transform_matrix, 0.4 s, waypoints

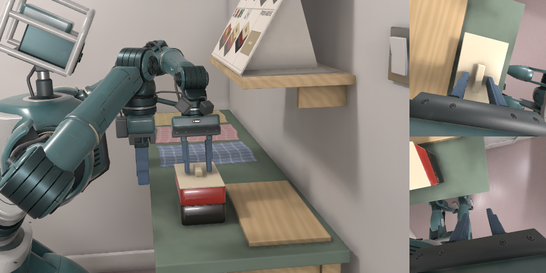R 235 -322 965, 0 0 -100, 0 -100 0, 40. L 373 -116 905, -1 -27 -96, -100 4 0, 40. Base. Camera 193 -1305 1281, 16 96 -24, 99 -17 -2
right matrix: 1.000 0.003 -0.004 0.235 0.003 -1.000 0.002 -0.322 -0.004 -0.002 -1.000 0.965; gripper: 0.040
left matrix: -0.043 -0.999 -0.007 0.373 -0.961 0.043 -0.273 -0.116 0.273 -0.005 -0.962 0.905; gripper: 0.040
base: 0.000 0.000 0.000

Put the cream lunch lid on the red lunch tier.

right matrix: 0.997 0.083 -0.002 0.240 0.083 -0.997 0.008 -0.318 -0.001 -0.008 -1.000 0.965
left matrix: -0.043 -0.999 -0.007 0.373 -0.961 0.043 -0.273 -0.116 0.273 -0.005 -0.962 0.909
